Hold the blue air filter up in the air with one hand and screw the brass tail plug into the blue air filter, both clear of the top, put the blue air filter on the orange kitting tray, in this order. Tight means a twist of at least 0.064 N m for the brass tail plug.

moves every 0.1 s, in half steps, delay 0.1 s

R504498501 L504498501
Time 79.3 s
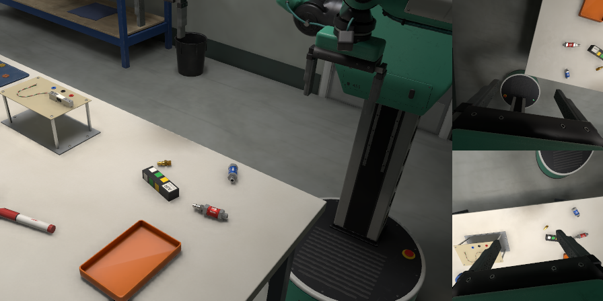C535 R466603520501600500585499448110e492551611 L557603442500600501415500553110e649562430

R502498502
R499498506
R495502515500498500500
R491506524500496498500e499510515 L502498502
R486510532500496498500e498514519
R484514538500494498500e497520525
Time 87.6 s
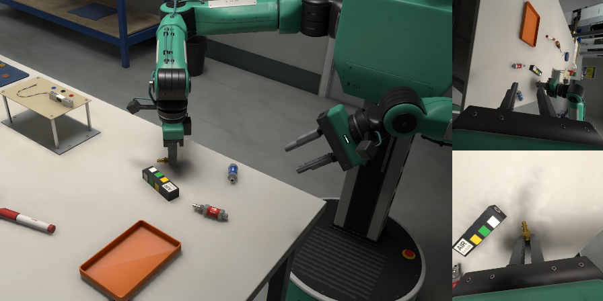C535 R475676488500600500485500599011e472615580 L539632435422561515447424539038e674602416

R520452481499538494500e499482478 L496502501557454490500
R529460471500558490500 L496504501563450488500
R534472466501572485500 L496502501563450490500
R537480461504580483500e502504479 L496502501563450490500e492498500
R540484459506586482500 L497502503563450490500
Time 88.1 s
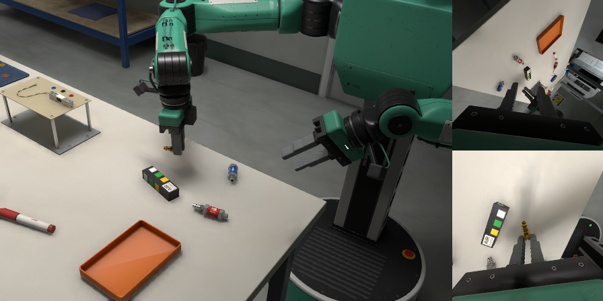C535 R480664482507600499523500597011e472612575 L537633435423562515437427474038e672603416

R540484459511586483500 L498502502563450488500
R542484458512584481500 L498504502565450488500
R540484459514586481500 L497504503565448490500
R539484461517584482500 L495504503563448490500
R541484460519582482500e508494461 L497504503563450488500
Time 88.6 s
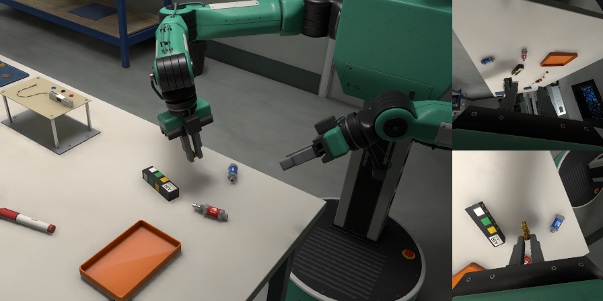C535 R491660469524597496588480542012e473613565 L535634435422561515464476410038e671602416

R540484459520582479500 L497502503563450488500
R540482459524584478500 L497502503565448490500
R541484460528582478500e509504476 L497504503565448490500e492498500
R540484459530580479500 L496502501565450488500
R540482459532578479500 L497502503563450488500
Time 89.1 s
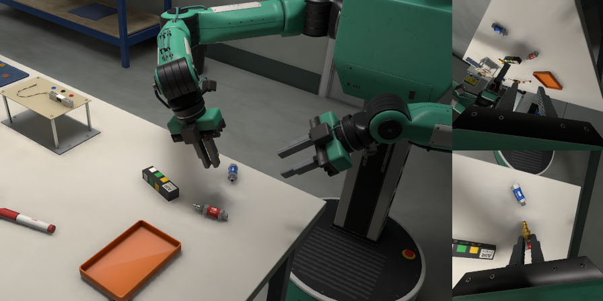C535 R501656458539592492584461462012e475612555 L533636436422561515512537408038e669602416

R540482459534578478500 L497504503563450488500
R538482459536578476500 L497504503563448490500
R539482461538574475500e515492458 L497502503559452491500
R541482462540572477500 L497502505553458490500
R541480464538564479500 L498500502543466493500
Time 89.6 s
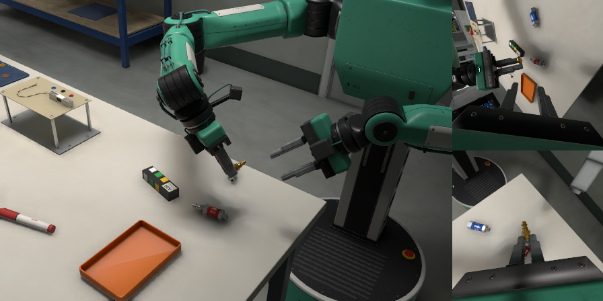C535 R512652446553584490525473407012e479612544 L532637436422561515551575459038e667602416

R536480470533552483500 L500500502530478496500
R530480479522536487500 L500498502516488497500
R524484489511518494500
R516490497505508497500
hold
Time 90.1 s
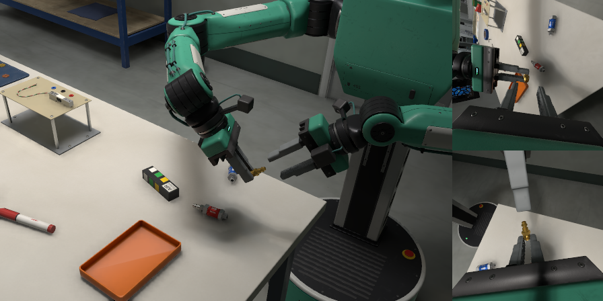C535 R520647438560579488483499402012e482610538 L531637436423562515560579488038e666602416

R502498502
hold
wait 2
L497502503504496501500
L491506506508492500500
L484510510512492499500
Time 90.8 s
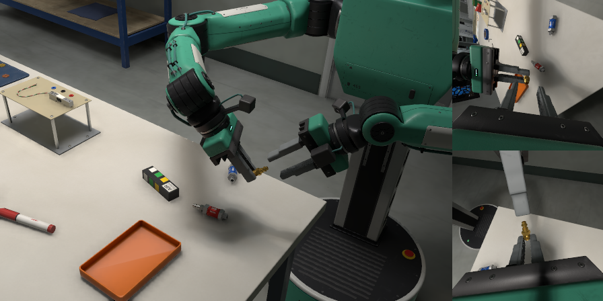C535 R521647438561579488481500402012e482610538 L531638436422561515560579490038e666602416

L478514511512492499500
L475516509508494500500
L477516507
L485512505
L493506506500500500500
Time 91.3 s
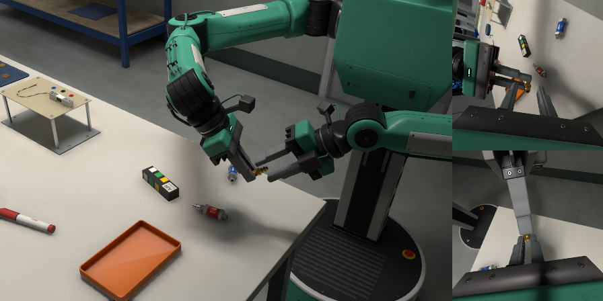C535 R521647438561579488481500402012e482610538 L524642438422560515561579500038e660605417

L498500502
hold
L502498502
hold
L502498502500500500462
hold
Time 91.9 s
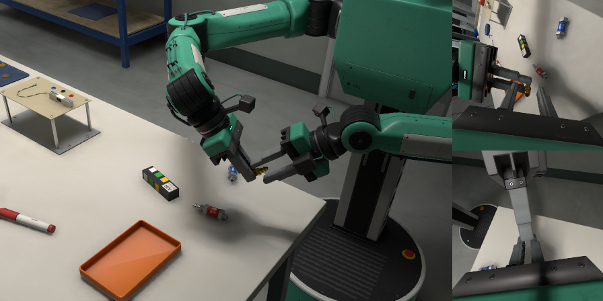C535 R521647438561579488481500402012e482610538 L523643439422561515561579500037e659605418

hold
hold
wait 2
R502496502500500500532
hold
hold
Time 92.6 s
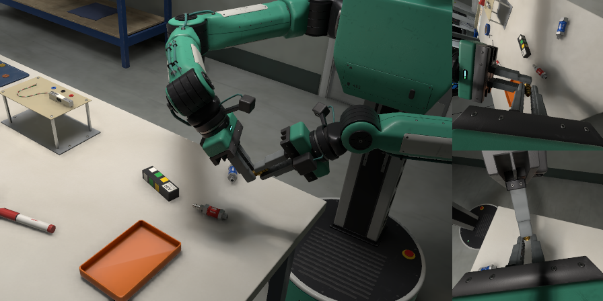C535 R521647438561579488481500402024e482610538 L523643439422561515561579500013e658605418

hold
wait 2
R498502502
R493508506498498502500 L502498502504496499500
R487514515495488507500 L506496501514490497500e500496498
R482518529491474514500 L510492500526480496500
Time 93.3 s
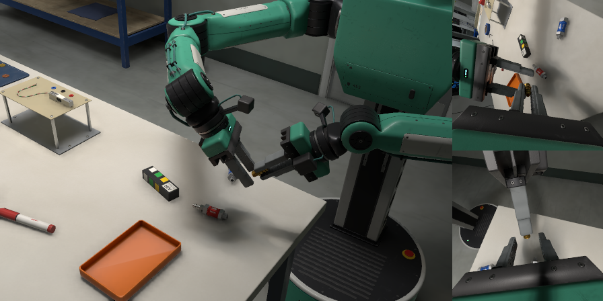C535 R520648439560579488482499402044e482610538 L523643438422561515562579502013e658605418

R483522545488456519500e495492507 L514488499541468493500
R488524556485440526500 L518484500557456490500
R491522563486428528500 L520482500563452488500
R491522572488418527500 L520484498559454489500
R493520571491414524500 L516488499547462492500
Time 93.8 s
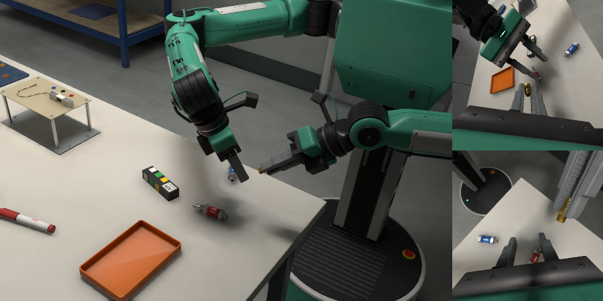C535 R516654451545589503530488405044e480609542 L527640438422561515558561553013e662603417

R493518571496414521500e496490509 L510492500532476495500
R493518569501414516500e497488505 L506494501518486496500e502496500
R494518567507414513500 L504496501508494498500
R495520562508422510500
R497522550510438506500e500484498
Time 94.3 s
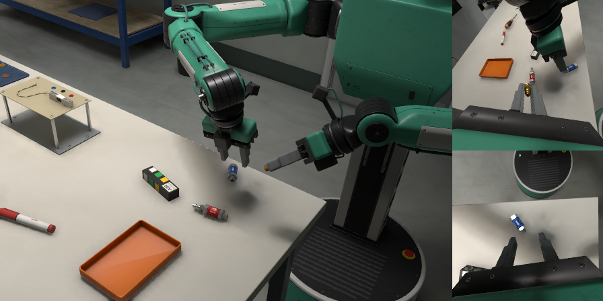C535 R514660470516595525591495460044e478607546 L529638437422561515546540579013e664602417

R497522535509458504500e501478496
R498516521507476503500e502492491
R500512510504490501500e503502493
R501504504500496500500
hold
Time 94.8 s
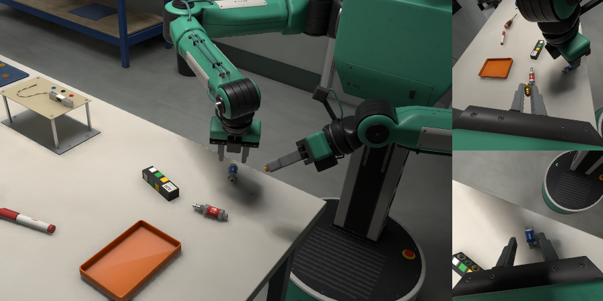C535 R513666479502594534600500494044e478604547 L529638437422561515547540579013e664602417

R502498502
hold
R504502501
R504510501
R504522501
